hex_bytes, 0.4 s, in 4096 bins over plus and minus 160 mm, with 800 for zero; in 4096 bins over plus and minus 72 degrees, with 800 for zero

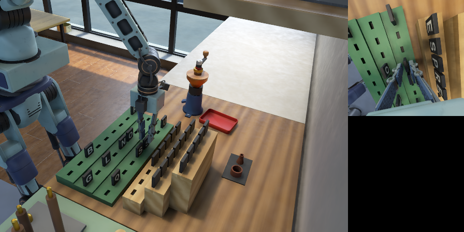R -48 642 776, -1 100 1, 91 1 -42, 22. Base. Camera 714, 4 58 81, 100 -7 0

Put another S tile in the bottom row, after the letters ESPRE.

8038028B0800800800FE3800800800
